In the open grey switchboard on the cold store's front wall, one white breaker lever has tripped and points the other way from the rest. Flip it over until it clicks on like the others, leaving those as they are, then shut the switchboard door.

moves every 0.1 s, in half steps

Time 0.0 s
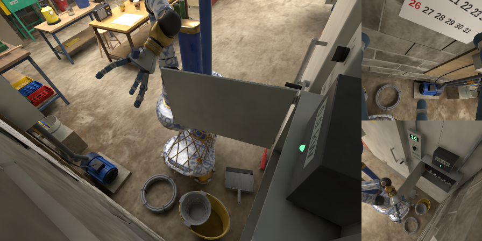C550 R442592365433551445434494575142t500418647i571541647m429541647e464571477

hold
Rt500508503i497498502m503498502
Rt500537510i482491507m517490507
Rt500569507i463482510m536479510
Rt500589489i452477507m546473507
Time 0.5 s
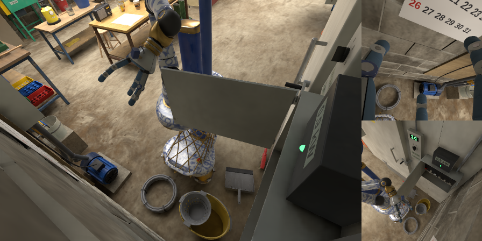C550 R442593365433551446434494575099t500455657i555533653m445532653e464571477

Rt500576476i457479502m541475502
Rt500544479i473487499m525485499
Ri492496499m507496499
Rt500505496i498498499m502499499
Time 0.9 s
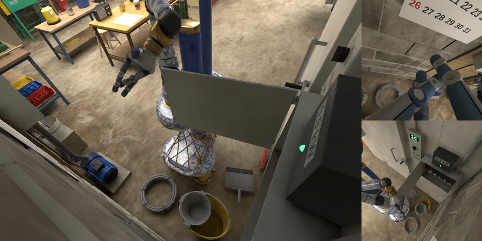C550 R442593365433551446434494575030t500529634i515514656m482509656e464571477

Rt500498500i493494491m508496491
Rt500485509i496494475m506497474
Rt500476512i503498458m503499459
Rt500479509i507501465m493505464
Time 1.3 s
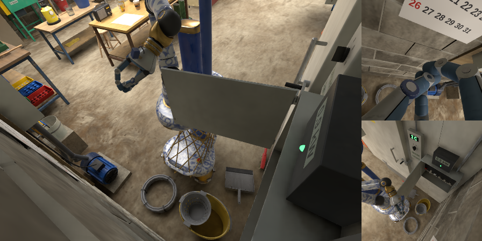C550 R442593365433551446434494575014t500522637i511505633m490504633e464571477

Ri505504478
Rt500490505m499503491
Rt500493503i503502497m498501497
Ri502501497m499501498
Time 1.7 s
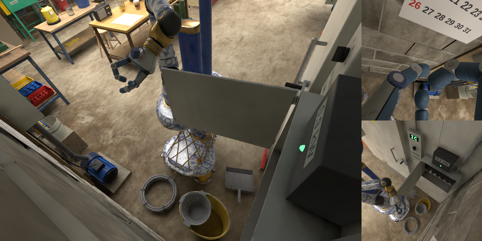C550 R442593365433551446434494575010t500504645i516509611m485509611e464571477

R500494500
R500480500e500482500
R500464500e500464500
R500452500e500454500
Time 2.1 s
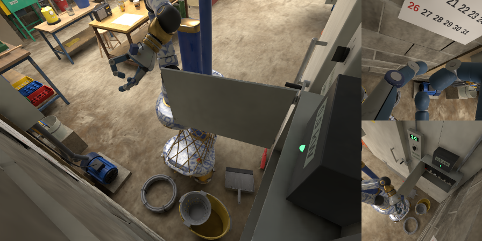C550 R442588365433551446434494575009t500500647i517510609m484510609e464567477

R500450500e500456500
R500452500e500456500
R500464500e500456502
R500484500e500472502
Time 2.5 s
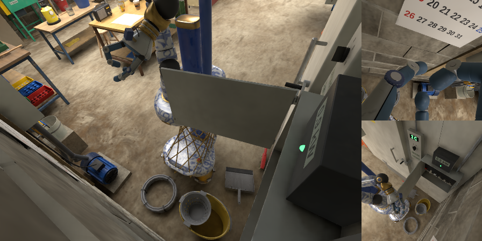C550 R442579365433551446434494575010t500500647i517510609m484510609e464558477

hold
hold
hold
hold
hold
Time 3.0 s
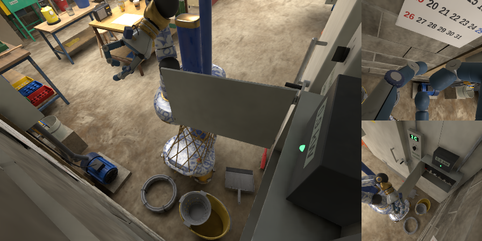C550 R442579365433551446434494575010t500500647i517510609m484510609e464557477

R500496492498498502500
R508492470497492505500
R520486439492480512500
R536480407487468519500
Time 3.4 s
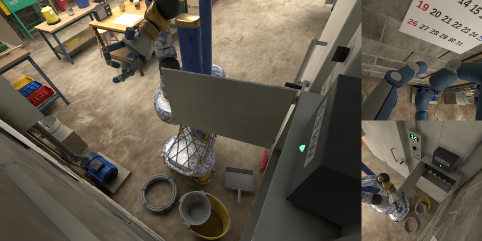C550 R444577358435547440430493571010t500500647i517510609m484510609e465556474

R559478378484456524500
R587482356485444527500
R620494345488430531500
R653514349490420533500
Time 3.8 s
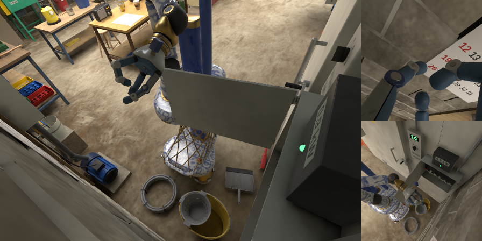C550 R462573329455530416411483542009t500500647i517510609m484510609e467554460

R683542363496410531500
R704574389504402530500
R714608426514398528500
R709636466522398526500
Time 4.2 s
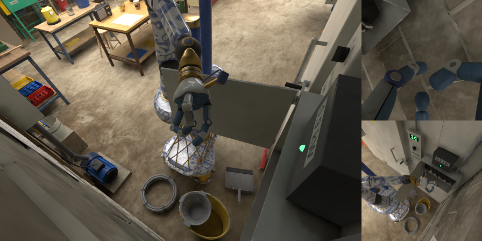C550 R504588306509529405409463480009t500500647i517510609m484510609e472554441

R689652505528404525500
R659658539533410524500
R625654564537418521500
R590638574536430517500
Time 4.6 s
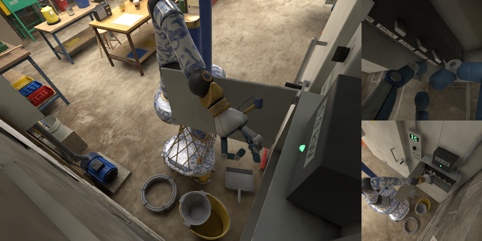C550 R536617310551550430442460430009t500500647i517510609m484510609e477559425

R559614572533444514500
R537584562527458511500
R521554545518472509500
R509526523511486504500
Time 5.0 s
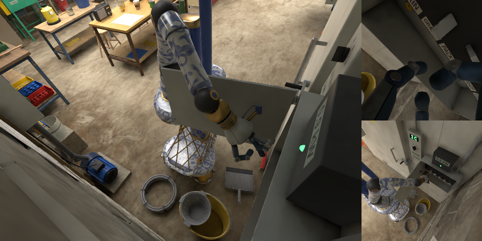C550 R548639326565567464476473407009t500500647i517510609m484510609e480563416

hold
hold
hold
hold
R504500499498498500500
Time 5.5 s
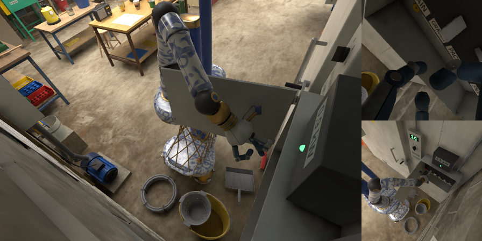C550 R549641326565568467478475406009t500500647i517510609m484510609e480563416

R519504494496494499500
R536510487495490497500
R543514481495490497500
R541512480493490497500
